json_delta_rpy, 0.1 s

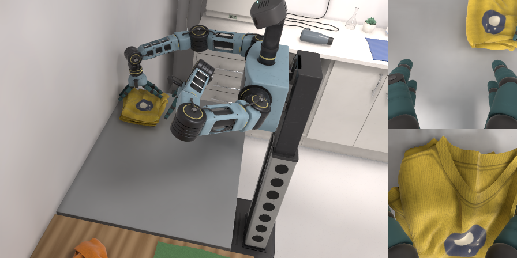R 568 -115 52, -17 0 -98, -97 -18 17, 112, tips 19 -95 113, 19 94 113, -19 95 113, -19 -94 113. L 369 100 201, 42 -8 -90, 1 -100 9, 112, tips 18 66 131, 19 -66 131, -19 -66 131, -19 66 131. Base. Camera 159 1342 1152, 8 -76 -64, -98 -18 10

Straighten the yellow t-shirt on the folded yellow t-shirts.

{"right": {"position": {"x": -2.2, "y": -0.2, "z": -0.7}}}
